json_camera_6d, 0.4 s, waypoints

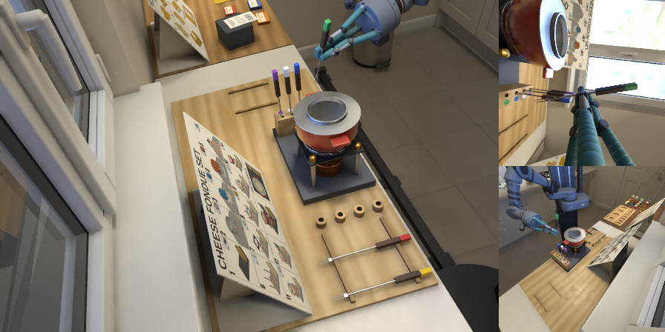R 173 -270 998, -82 57 -11, 17 5 -98, 8. Base. Camera 1662, -13 -67 -73
{"arm": {"position": [0.173, -0.270, 0.998], "rotation": [0.552, 0.822, 0.139, 0.166, 0.054, -0.985], "gripper": 0.008}, "base": [0.000, 0.000, 0.000]}

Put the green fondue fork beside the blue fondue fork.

{"arm": {"position": [0.156, -0.245, 1.068], "rotation": [0.358, 0.906, -0.226, -0.122, -0.195, -0.973], "gripper": 0.000}, "base": [0.000, 0.000, 0.000]}
